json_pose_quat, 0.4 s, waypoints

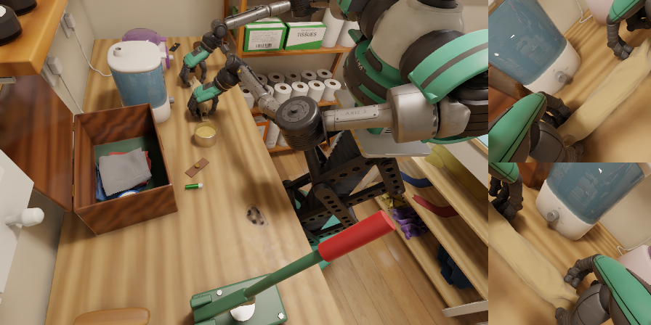R 546 -365 17, 2 0 -100, 92 40 2, 41, tips 15 20 124, 24 75 125, 6 76 125, -10 40 66, -21 39 60. L 501 -183 17, 3 0 -100, -100 3 -3, 37, tips 15 -22 124, 21 -73 125, 4 -74 125, -13 -72 122, -28 -74 109. Base. Camera 456 536 614, -11 -62 -78, -99 6 10
{"right": {"position": [0.546, -0.365, 0.017], "rotation": [0.009, 0.548, 0.837, 0.006], "gripper": 0.041, "thumb": [0.015, 0.020, 0.124], "index": [0.024, 0.075, 0.125], "middle": [0.006, 0.076, 0.125], "ring": [-0.010, 0.040, 0.066], "little": [-0.021, 0.039, 0.060]}, "left": {"position": [0.501, -0.183, 0.017], "rotation": [0.008, -0.695, 0.719, -0.011], "gripper": 0.037, "thumb": [0.015, -0.022, 0.124], "index": [0.021, -0.073, 0.125], "middle": [0.004, -0.074, 0.125], "ring": [-0.013, -0.072, 0.122], "little": [-0.028, -0.074, 0.109]}, "base": [0.000, 0.000, 0.000]}

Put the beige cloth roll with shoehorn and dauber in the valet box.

{"right": {"gripper": 0.032, "thumb": [0.015, 0.028, 0.124], "index": [0.023, 0.070, 0.125], "middle": [0.006, 0.071, 0.125], "ring": [-0.010, 0.040, 0.065], "little": [-0.020, 0.039, 0.060]}, "left": {"gripper": 0.031, "thumb": [0.015, -0.026, 0.123], "index": [0.021, -0.070, 0.125], "middle": [0.004, -0.071, 0.125], "ring": [-0.013, -0.070, 0.122], "little": [-0.028, -0.072, 0.109]}}
